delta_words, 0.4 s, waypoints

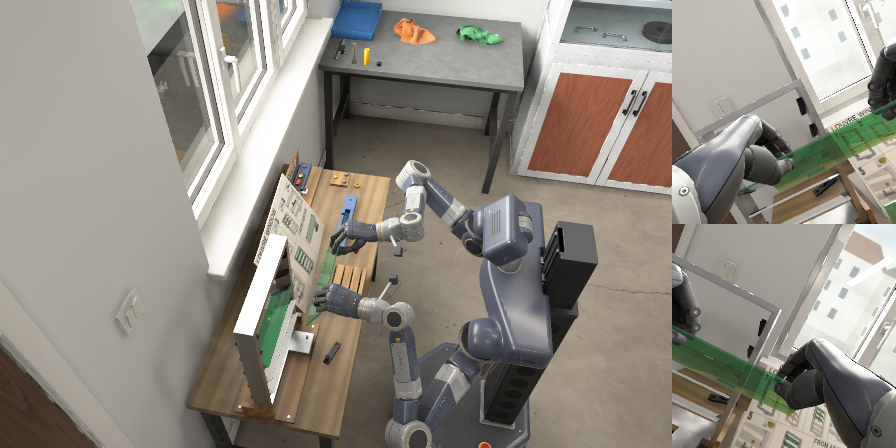R -9 1261 1021, -65 75 -13, -76 -64 15, 0, tips 15 39 123, 21 53 125, 3 52 124, -13 52 122, -28 53 110. L -44 1262 853, -55 74 38, 75 64 -16, 0, tips 15 -38 124, 22 -52 125, 4 -52 125, -12 -52 121, -28 -53 109. Base. Camera 1617, -1 74 67, 100 1 0

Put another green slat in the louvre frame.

R left 19 up 50 near 93 tipaway 3 cw 1 tipleft 14 open 1t506538478i499480490m502491495r501493497l502497499 L left 19 up 49 near 94 tipaway 3 tipleft 14t506461477i498520489m501511493r500504498l501503499 B500500500
